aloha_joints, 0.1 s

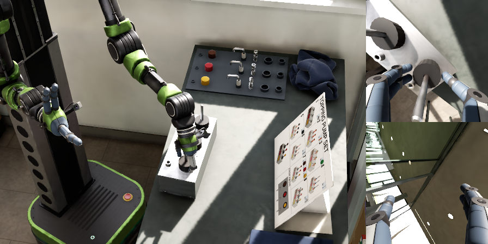R joints 21 -18 142 3 -30 -3, 491 -375 628, 68 -24 69, -65 24 72, 126, tips 0 -75 146, 12 74 147, -12 74 147. L joints -22 22 69 8 -60 165, 599 2 141, -10 7 -99, 82 -56 -13, 58, tips 0 38 145, 12 -37 146, -12 -37 146. Torso joints 791. Base. Camera 1275 -983 1551, -40 58 -71, 84 55 -3
[-0.382, 0.387, 1.211, 0.140, -1.040, 2.884, 0.46, 0.000, 0.038, 0.145, 0.012, -0.037, 0.146, -0.012, -0.037, 0.146, 0.373, -0.310, 2.474, 0.051, -0.523, -0.046, 1.00, 0.000, -0.075, 0.146, 0.012, 0.074, 0.147, -0.012, 0.074, 0.147, 0.791, 0.000, 0.000, 0.000]

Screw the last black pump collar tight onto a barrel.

[-0.390, 0.384, 1.216, 0.088, -1.025, 2.982, 0.46, 0.000, 0.038, 0.145, 0.012, -0.037, 0.147, -0.012, -0.036, 0.146, 0.372, -0.309, 2.474, 0.051, -0.524, -0.045, 1.00, 0.000, -0.075, 0.146, 0.012, 0.074, 0.147, -0.012, 0.074, 0.147, 0.791, 0.000, 0.000, 0.000]
